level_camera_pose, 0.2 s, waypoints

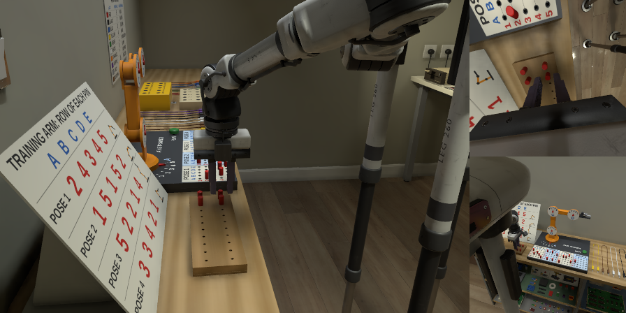R -24 373 754, 0 100 1, 99 0 11, 24. Camera 430, 0 37 93, 100 -1 0
R494593439500600501599500511024

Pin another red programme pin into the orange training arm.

R494598438500600500599500510024
